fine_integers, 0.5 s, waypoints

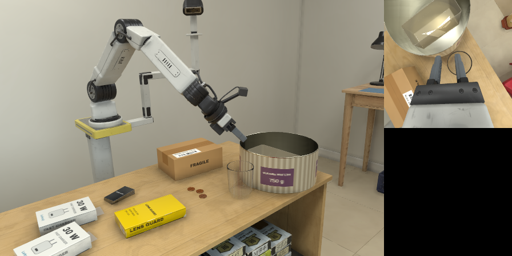R 691 194 1056, 32 60 -73, 89 -45 1, 26. Camera 1292 -418 1339, -78 56 -28, 60 80 -5
69131,19440,105617,-22311,-13747,-8863,2600

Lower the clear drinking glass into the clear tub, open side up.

68348,18985,95624,-21234,-14826,-8347,2600
